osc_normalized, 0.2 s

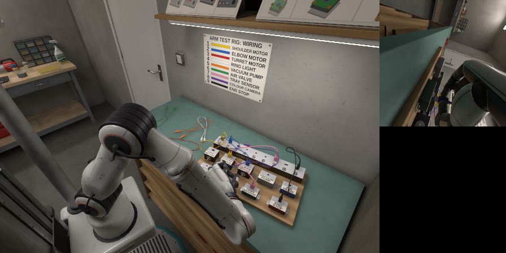R 547 -102 68, 86 39 -32, -39 92 7, 1, tips 22 51 154, 25 82 158, 9 64 89, -15 62 79, -32 60 72. Base. Camera 159 -498 731, 38 70 -60, 85 -52 -7

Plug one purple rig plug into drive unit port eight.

[-0.007, 0.016, 0.008, -0.024, -0.009, -0.001, 1.00, 0.000, 0.000, 0.000, 0.000, 0.000, 0.000, 0.000, 0.000, 0.000, 0.000, 0.000, 0.000, 0.000, 0.000, 0.000, 0.000, 0.000, 0.000]
